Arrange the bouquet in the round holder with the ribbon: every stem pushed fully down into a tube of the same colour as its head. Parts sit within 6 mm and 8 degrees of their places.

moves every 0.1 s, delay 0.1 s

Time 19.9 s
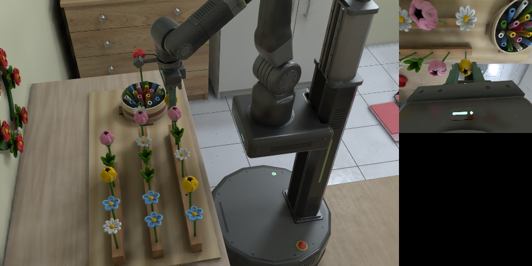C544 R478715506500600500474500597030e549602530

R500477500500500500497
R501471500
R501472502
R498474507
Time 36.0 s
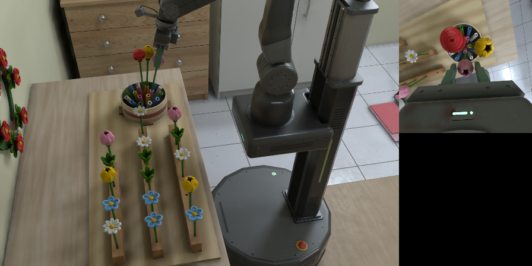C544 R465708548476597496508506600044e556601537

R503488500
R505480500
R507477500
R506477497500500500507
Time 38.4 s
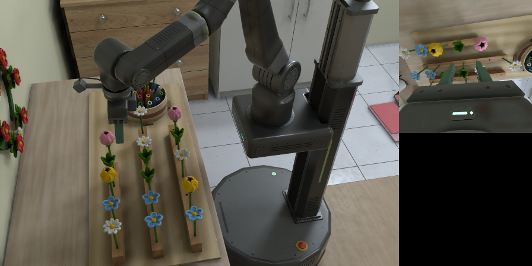C544 R446700449494600499484500599051e523616499

R489507455500494496500
R491507463500495497500
R494507475501495497500
R497506486500496498500
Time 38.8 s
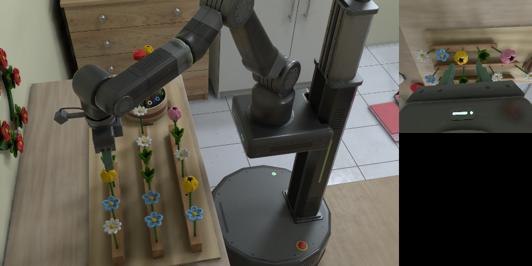C544 R442704432499600501476499597051e515626486

R499503495
hold
hold
hold
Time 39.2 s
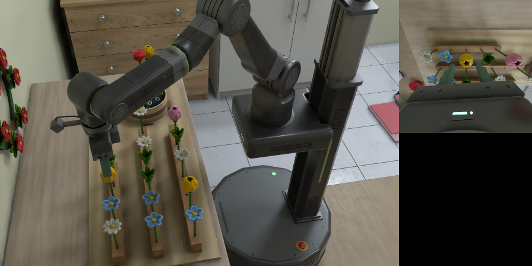C544 R441705431500600500474500597051e514627485

hold
hold
R501499503
hold
R501498502
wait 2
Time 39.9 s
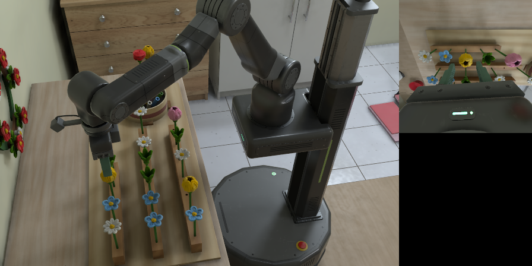C544 R441705431500600500474500597051e514627486

R502506501
R502513502
R501518502
R500519501
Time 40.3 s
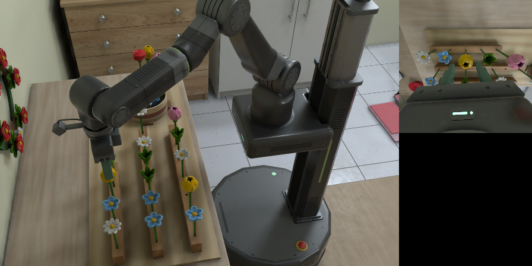C544 R442710431500600500474500597051e514628485

R501517501
R501511501
R501505501500500500500
hold
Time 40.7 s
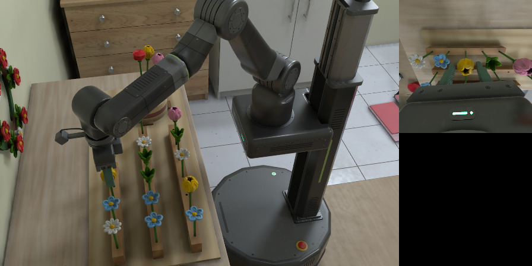C544 R442715431500600500474500597051e513629484

hold
R501498502500500500476
hold
hold
hold
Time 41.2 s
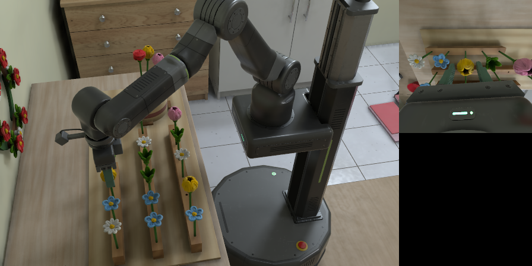C544 R442715431500600500474500597040e513629484

hold
hold
hold
hold
R501489501500500500497
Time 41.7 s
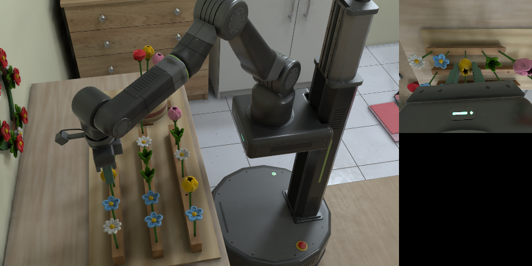C544 R442715431500600500474500597029e513629484

R501477501
R501467501
R502462501
R505457504
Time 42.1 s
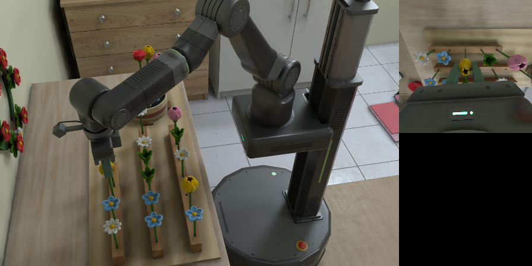C544 R442705431500600500474500597029e515627486

R509452509
R514452517
R518456524
R519462533
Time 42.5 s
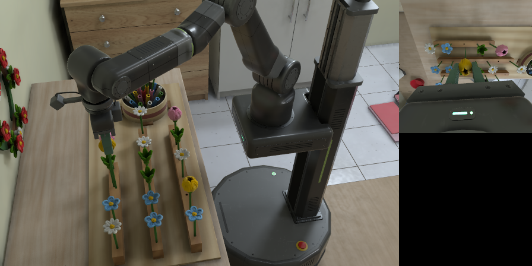C544 R446686436500600500474500597029e521619493

R518468539501500501500
R515475546502500502500
R513480549503500502500
R511486552503500502500
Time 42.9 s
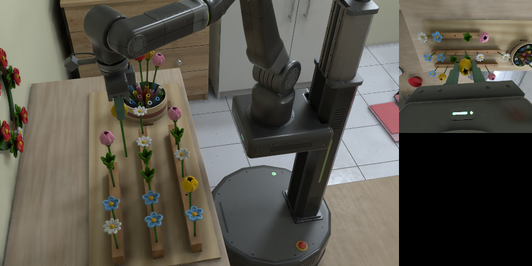C544 R453673453498600502474498597029e531610507

R510490553503500502500
R509494554503500502500
R507498554503500502500
R506502554503500502500
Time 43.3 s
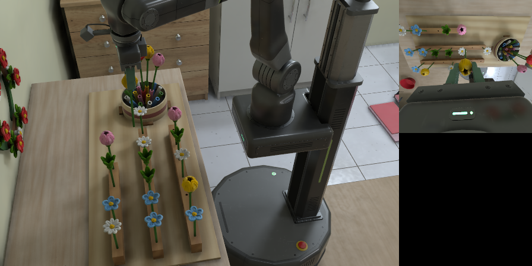C544 R457670476495600506474493596029e541604520

R505505554504500502500
R505509554504500502500
R505512553503500503500
R506516551503500503500
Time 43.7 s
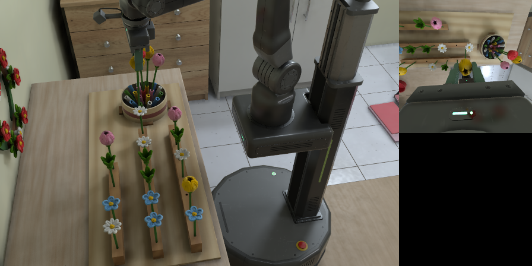C544 R458673499492599510474488596029e549602529

R506519549504501503500
R506523547504501503500
R507527545504500502500
R507529539503500502500
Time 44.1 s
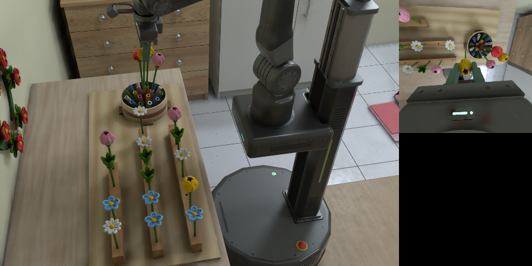C544 R461682520488598515476483595029e555601534

R506528531503500502500
R505522521503500502500
R503517512502500502500
R501509505
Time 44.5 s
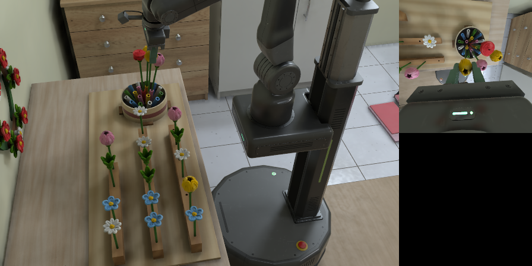C544 R463693532485597518476478595029e556601535

hold
hold
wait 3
R500500499
hold
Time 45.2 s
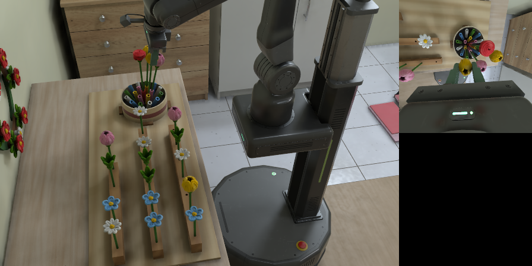C544 R463695532484597519476478595029e555601535

hold
hold
R500503501501500500500
R499505501
R499506501
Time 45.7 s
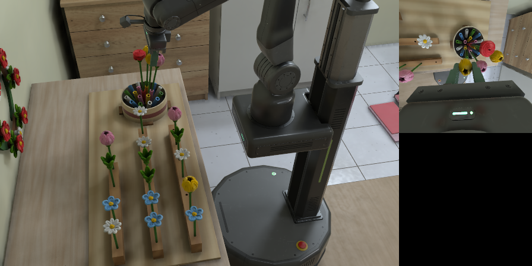C544 R463696532485597520476477594029e554601534

R499507502
R499509503
R499511503
R499513503
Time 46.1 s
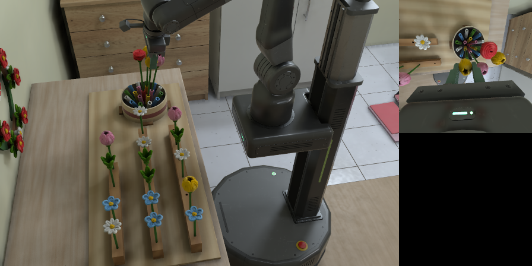C544 R462700533485597520476477594029e552601534

R498516503
R497517504
R498516504
R499514503
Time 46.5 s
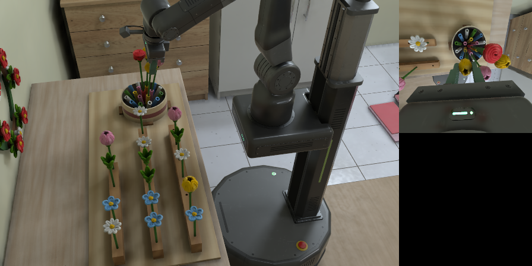C544 R461706534485597519476477594029e548602533

R499510502
R499506501
hold
hold
R500500500
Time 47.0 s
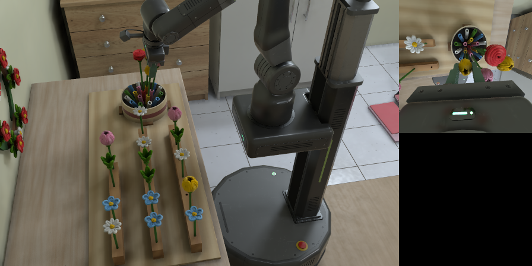C544 R461708534484597520476477594029e547602532

hold
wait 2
R500500500500500500515
hold
hold
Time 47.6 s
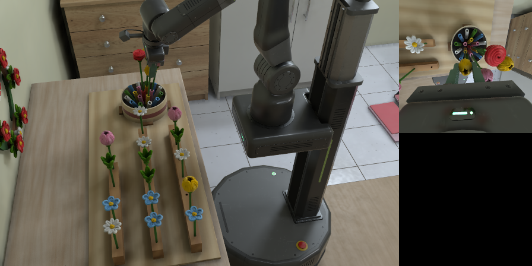C544 R461708534485597520476477594038e547602532

hold
hold
R502494500
R503487498
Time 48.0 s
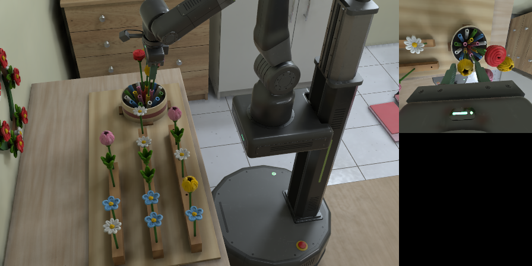C544 R461707534485597520476477594044e548602532

R504480496
R505476495500500500507
R507478492499501499500
R508484487497502498500
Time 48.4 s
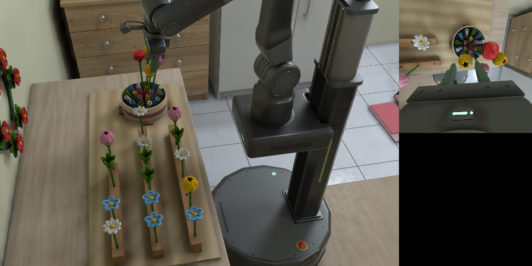C544 R463698532485597519476478595048e553601534

R512493476495504497500
R517498464494505496500
R520504457492506495500
R521508454491507494500
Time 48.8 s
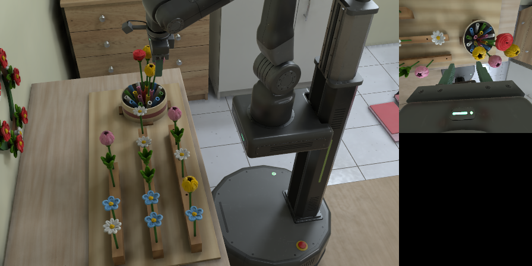C544 R469697518491599512482487598051e556601534

R521511453491507494500
R521512452491507494500
R519511456494505496500
R516509462497502498500
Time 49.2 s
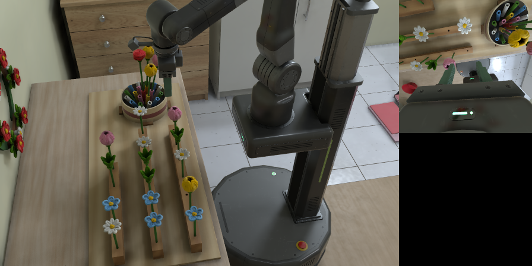C544 R478701498500600501491499600051e554601531

R512508473
R508509484
R504507493
hold
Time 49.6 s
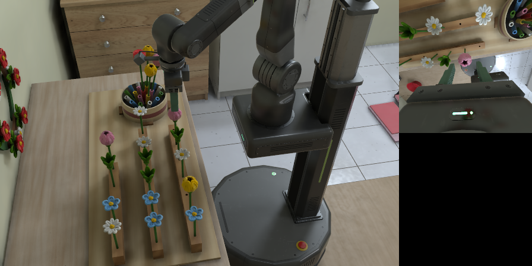C544 R482705490500600501491499600051e553602529

R500500500
hold
R500500500
R500505501
R500511501
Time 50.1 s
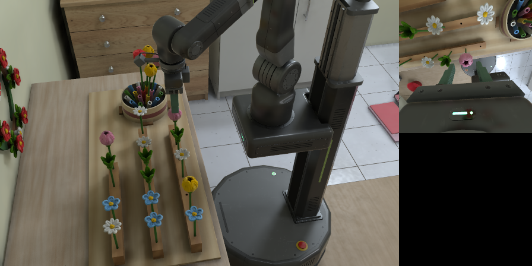C544 R482706490500600500491500600051e552602529

R500516501
R500519501
R500518501
R500514500
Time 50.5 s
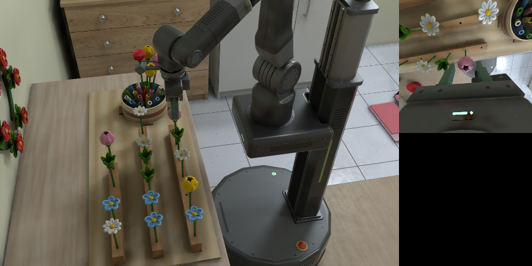C544 R482713490500600500491500600051e549602526

R500508500
hold
hold
R501499501500500500475
hold
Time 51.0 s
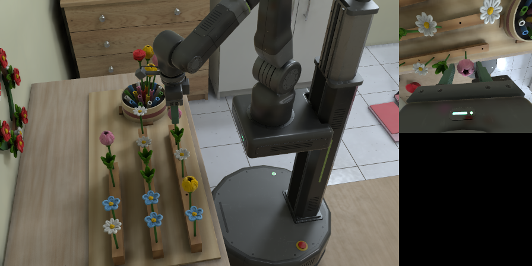C544 R482715490500600500491500600051e548602525

hold
hold
hold
hold
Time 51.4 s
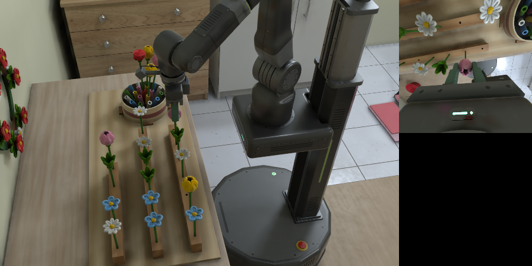C544 R482715490500600500491500600029e548602525

hold
hold
R500489500
R500477500
R501471501
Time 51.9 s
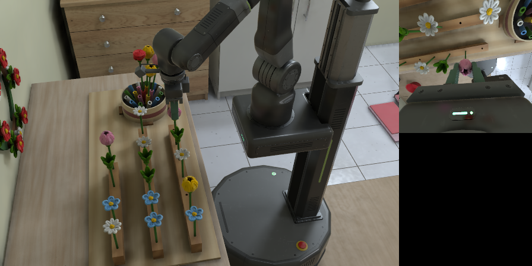C544 R481711490500600500491500600029e550602527

R500472502
R496476507499500500500
R491481513499500499500
R482483524498500498500
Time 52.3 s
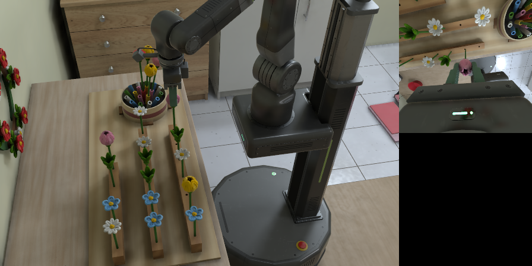C544 R480700493501600499491501600029e554601531

R473483533498500498500
R467484539497500498500
R465486540497500498500
R463488540498500497500
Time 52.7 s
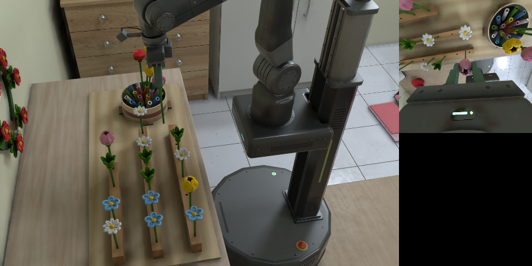C544 R466693508504600494491506599029e548602531

R462490540498500497500
R462493540498500498500
R463495540497500498500
R465497541497500498500
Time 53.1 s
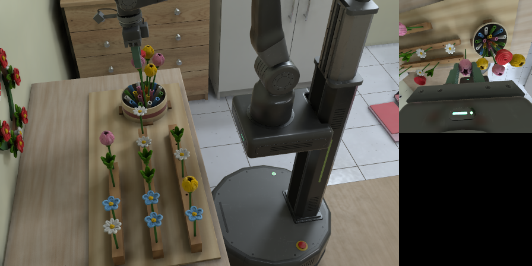C544 R450690525508599490492510599029e534605532

R467499544497500497500
R473501546497500497500
R480503548496500497500
R493505548496500497500
